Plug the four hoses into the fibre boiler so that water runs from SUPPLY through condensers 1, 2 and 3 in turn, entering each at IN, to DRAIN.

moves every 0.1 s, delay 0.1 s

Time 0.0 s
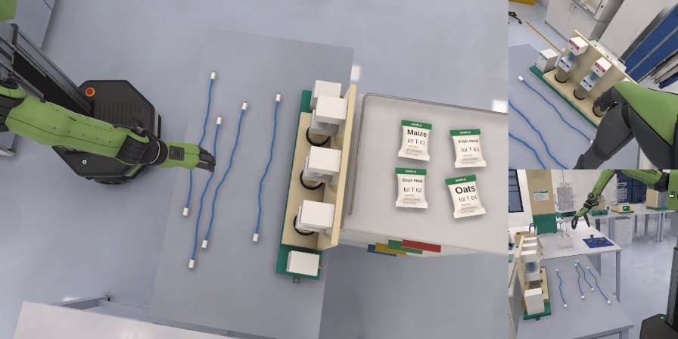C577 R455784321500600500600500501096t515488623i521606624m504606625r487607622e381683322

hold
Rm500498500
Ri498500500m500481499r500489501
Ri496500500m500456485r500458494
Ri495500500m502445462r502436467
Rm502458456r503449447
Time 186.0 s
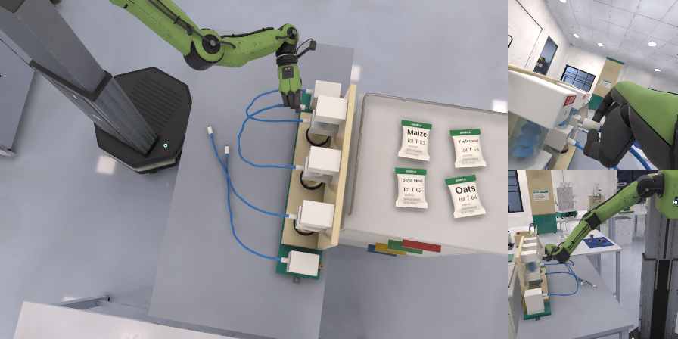C577 R533812367521572433489434426003t517533606i518557609m507545563r490544556e465762390

hold
hold
R505499500501500498500
R509498499503500496500
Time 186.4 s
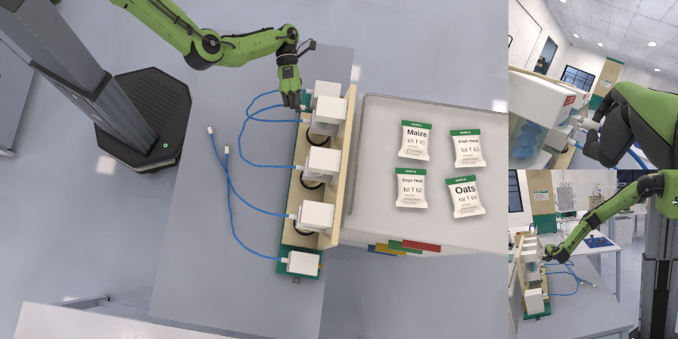C577 R533812367521572433489434426004t518533607i518557609m507545563r490544556e465762390

R511498499503500496500
R510499499503500497500
R509499499503500498500
R507499499502500499500
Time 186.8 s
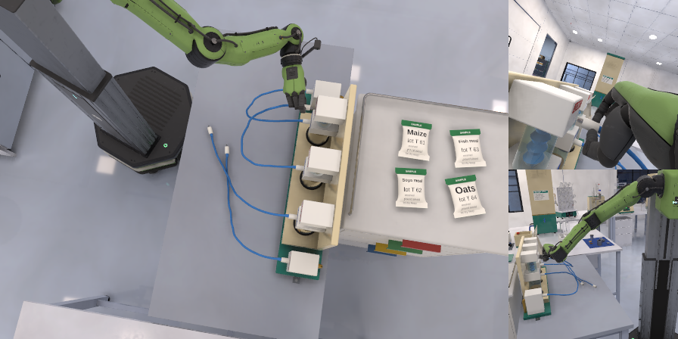C577 R537812366524573436485438423004t518532607i518557608m507545563r490544556e467762392

R506500499502500500500
R506500499502500500500t500510495i503485490
Rt501512493i504483488
Rt501515492i504481486
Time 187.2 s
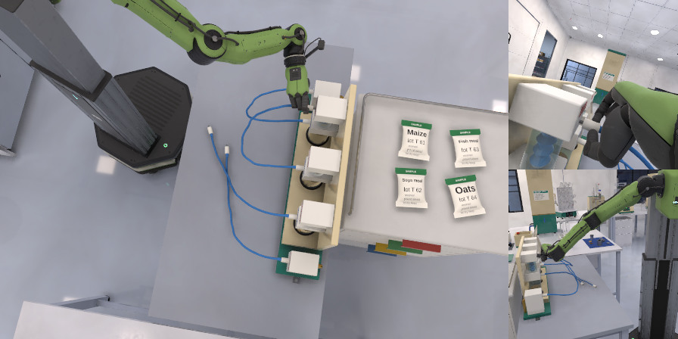C577 R539812366524575438484440421004t517533607i518557608m507545563r490544556e468762394

Rt502517490i504479484
Rt503519489i505478483
Ri505477482
hold
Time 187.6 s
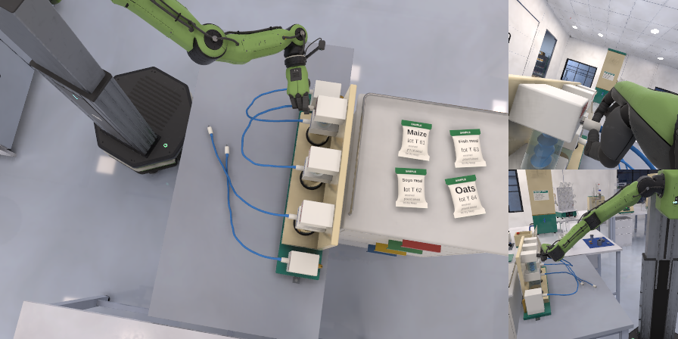C577 R539812366525575439484440421003t516533606i519557608m507545563r490544556e468761394

hold
hold
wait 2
R504500500501500499500
R506500500502501498500
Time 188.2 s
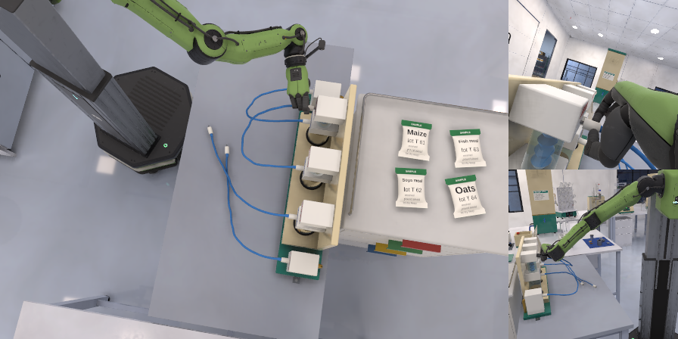C577 R539812366525575439484441421003t516533606i519557608m507545563r490544556e468761394

R507500500502501499500
R507501500502500500500
R507501500
Rt505519489i505478483
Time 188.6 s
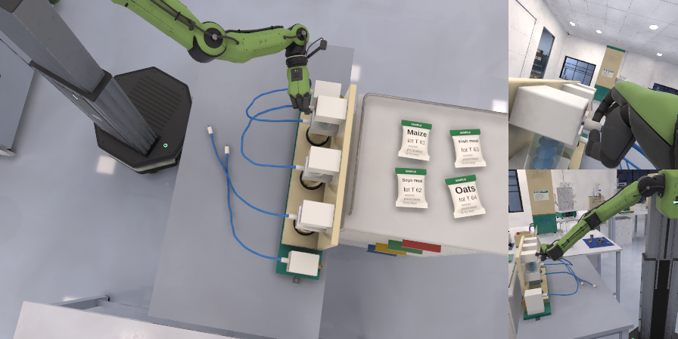C577 R540812366525576440482443420003t515534606i519557608m507545563r490544556e469762395

hold
hold
hold
hold
hold
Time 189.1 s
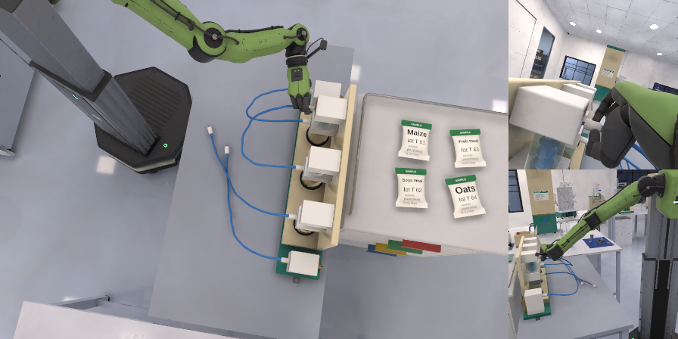C577 R540812366525576440482443420002t515534606i518557608m507545563r490544556e469762395

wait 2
R507501501502501498500
R508502501503503496500
R509502501503502497500t505520488i505478485
R510501500502501499500
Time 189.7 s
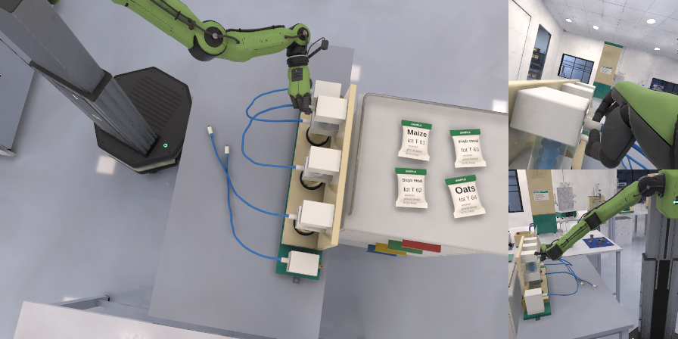C577 R541812366527576441477446419003t515534606i518557608m507545563r490544556e469762396

hold
R507500500501499500500
R508501500
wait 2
R504501500499499501500
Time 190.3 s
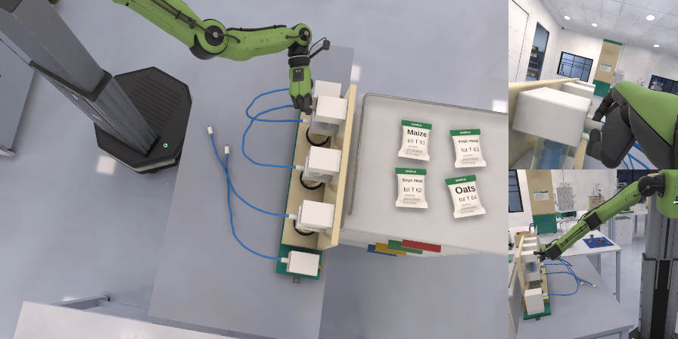C577 R542812366527577442476447419002t514534605i518558608m507545563r490544556e469762397

R501500501498499501500
R499500501498500502500
R497500501498500502500
R496500501
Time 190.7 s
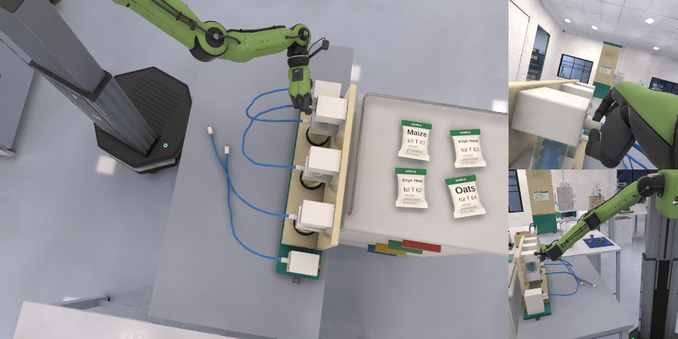C577 R541812366527575440477445420002t516534606i518558608m507545563r490544556e469762396

R497500500499500500500
hold
hold
Rt502515491i504482489
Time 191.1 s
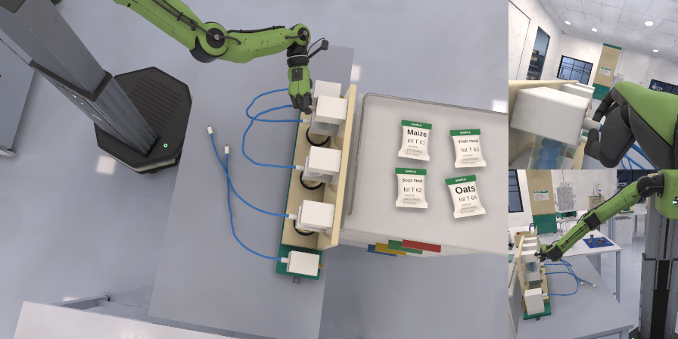C577 R541812366527575439477443421003t517534606i518557608m507545563r490544556e469762396

Rt500506497i501493497
Rt500499500i500501500
Rt500498500i500502499
Rt500496501i500502499
